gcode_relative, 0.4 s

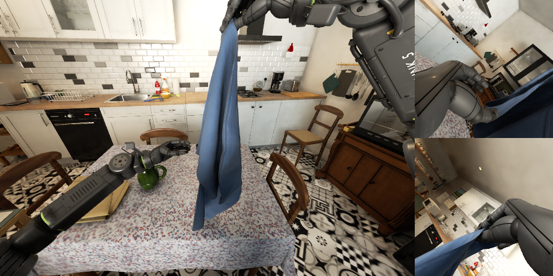R 493 -62 621, 59 59 -56, 24 53 81, 0, tips 11 37 105, 19 44 106, 2 43 107, -11 38 102, -23 40 91. L 556 55 298, -25 -96 11, -97 25 0, 38, tips 12 -14 105, 17 -65 106, 4 -65 106, -10 -65 102, -23 -67 91. Base. Head -3 29. Camera 145 -4 563, 87 -4 -48, -5 -100 0

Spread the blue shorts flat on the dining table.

T1 G91 G1 X0.1 Y-0.3 Z-0.2
T2 G91 G1 X-9.0 Y-39.4 Z1.9 A-0.4 B-0.1 C-1.0 S38.2
